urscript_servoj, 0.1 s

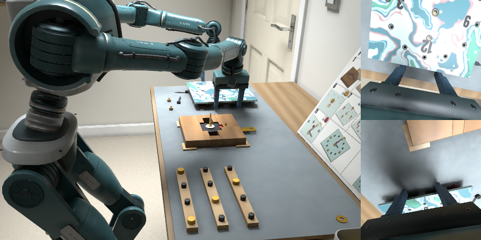R joints 76 -22 -87 36 -98 76 -34, 497 185 31, -1 19 -98, -100 -2 1, 70. L joints 72 64 -81 75 -85 79 100, 491 424 31, 0 -18 -98, -100 -2 0, 70. Torso joints 378. Base. Camera 218 -958 498, 9 91 -41, 99 -10 0
servoj([1.3328, -0.3759, -1.5109, 0.6252, -1.7052, 1.3213, -0.6016]) # right
rq_move(93) # right
servoj([1.2524, 1.1177, -1.4208, 1.3130, -1.4873, 1.3702, 1.7494]) # left
rq_move(92) # left
set_torso([0.378])
set_base([0.000, 0.000, 0.0000])

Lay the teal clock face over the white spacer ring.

servoj([1.3388, -0.3949, -1.5037, 0.6107, -1.7000, 1.3109, -0.5960]) # right
rq_move(95) # right
servoj([1.2598, 1.1105, -1.4157, 1.3232, -1.4722, 1.3804, 1.7557]) # left
set_base([0.000, 0.000, -0.0003])
